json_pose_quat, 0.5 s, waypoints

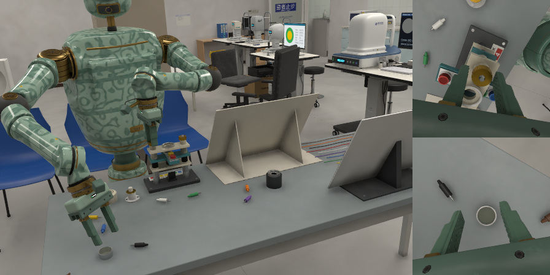R 619 -363 69, 33 14 -93, 40 -92 0, 52. L 372 -60 177, 0 0 -100, -99 16 0, 35. Base. Camera 1423 -637 603, -74 58 -34, 63 77 -7
{"right": {"position": [0.619, -0.363, 0.069], "rotation": [0.038, -0.962, -0.201, -0.179], "gripper": 0.052}, "left": {"position": [0.372, -0.060, 0.177], "rotation": [0.002, 0.647, -0.763, -0.001], "gripper": 0.035}, "base": [0.000, 0.000, 0.000]}

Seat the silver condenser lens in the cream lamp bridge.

{"left": {"position": [0.371, -0.060, 0.177], "rotation": [0.002, 0.920, -0.392, -0.001]}}
